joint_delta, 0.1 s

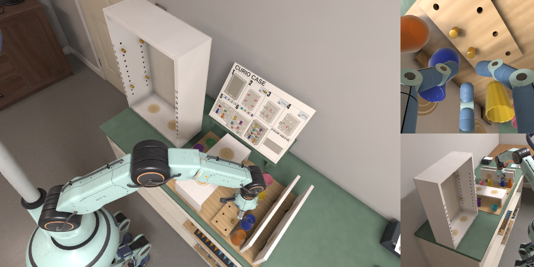R joints 42 41 72 1 57 -63, 438 -427 111, -2 -9 -100, 93 36 -5, 24, tips 0 -20 147, 17 10 147, -17 10 147. Torso joints 264. Base. Camera 57 -450 1071, 46 34 -82, 67 -74 7

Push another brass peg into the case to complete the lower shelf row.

R497520513496463505501t500500500i500500500m500500500 B500500500
